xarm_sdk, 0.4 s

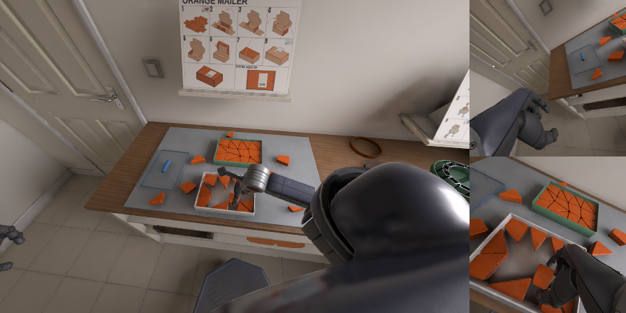R 363 -172 55, -11 40 -91, 77 -54 -34, 33, tips 15 14 125, 15 80 126, 6 44 74, -10 40 66, -22 39 59. L 382 380 264, 0 0 -100, -99 17 0, 21, tips 15 -22 124, 15 -72 125, 6 -43 74, -10 -40 66, -21 -39 59. Base. Head -27 50. Camera 100 -35 669, 57 -30 -77, -46 -89 0
right.set_servo_cartesian([362.5, -171.6, 55.0, -159.8, -14.1, 49.6])
right.set_gripper_position(295)
right.move_thumb(14.7, 13.5, 124.5)
right.move_index(14.6, 80.1, 125.7)
right.move_middle(6.2, 43.7, 73.8)
right.move_ring(-9.6, 40.5, 65.7)
right.move_little(-21.6, 38.7, 59.0)
left.set_servo_cartesian([382.2, 380.3, 264.1, 180.0, 0.3, -99.8])
left.set_gripper_position(186)
left.move_thumb(15.1, -21.8, 124.0)
left.move_index(15.0, -72.2, 125.4)
left.move_middle(6.1, -43.3, 73.8)
left.move_ring(-9.6, -40.4, 65.8)
left.move_little(-21.2, -38.8, 59.4)
base.move(0.0, 0.0, 0.0)
head.move(-27.3, 50.0)

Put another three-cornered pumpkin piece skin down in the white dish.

right.set_servo_cartesian([345.7, -158.9, 57.3, -155.2, -13.7, 48.5])
right.move_thumb(14.8, 13.5, 124.5)
right.move_index(14.7, 79.9, 125.7)
right.move_middle(6.2, 43.9, 73.8)
right.move_ring(-9.6, 40.6, 65.2)
right.move_little(-21.3, 38.8, 58.9)
left.set_servo_cartesian([381.8, 380.4, 264.2, 180.0, 0.3, -99.8])
left.set_gripper_position(184)
left.move_thumb(15.0, -21.8, 123.9)
left.move_index(14.9, -71.6, 125.3)
left.move_middle(6.0, -43.5, 74.0)
left.move_ring(-9.6, -40.4, 65.4)
left.move_little(-21.0, -38.8, 59.5)
